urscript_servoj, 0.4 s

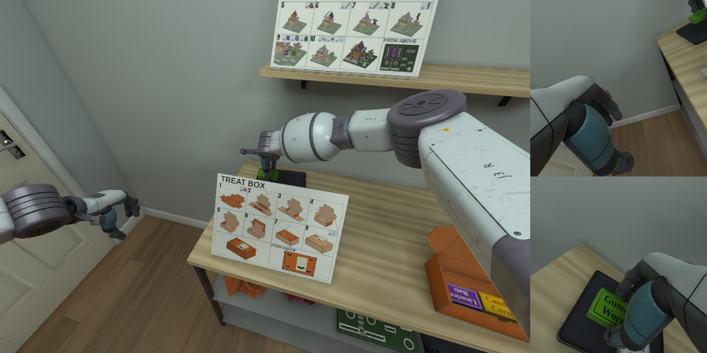R joints 101 16 -120 71 58 -52 88, 876 -28 97, 1 -1 -100, 98 -20 1, 45, tips 21 22 153, 30 87 154, 6 87 154. L joints 91 89 -101 127 43 -47 58, 532 424 177, 6 0 -100, -100 0 -6, 60, tips 21 -18 153, 30 -98 154, 6 -98 154. Torso joints 556. Base. Camera 129 -1 706, 76 -1 -65, -1 -100 0
servoj([1.7560, 0.2739, -2.1029, 1.2327, 1.0093, -0.9114, 1.5366]) # right
rq_move(159) # right
set_thumb([0.021, 0.022, 0.153]) # right
set_index([0.030, 0.087, 0.154]) # right
set_middle([0.006, 0.087, 0.154]) # right
servoj([1.5838, 1.5568, -1.7564, 2.2253, 0.7439, -0.8221, 1.0127]) # left
rq_move(126) # left
set_thumb([0.021, -0.018, 0.153]) # left
set_index([0.030, -0.098, 0.154]) # left
set_middle([0.006, -0.098, 0.154]) # left
set_torso([0.556])
set_base([0.000, 0.000, 0.0000])

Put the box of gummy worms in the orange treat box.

servoj([1.8431, 0.4607, -2.1212, 1.4539, 0.9985, -0.9331, 1.5389]) # right
rq_move(190) # right
set_thumb([0.022, 0.034, 0.151]) # right
set_index([0.030, 0.080, 0.153]) # right
set_middle([0.006, 0.083, 0.153]) # right
servoj([1.5831, 1.5563, -1.7571, 2.2262, 0.7419, -0.8235, 1.0143]) # left
rq_move(125) # left
set_thumb([0.022, -0.017, 0.153]) # left
set_index([0.030, -0.099, 0.154]) # left
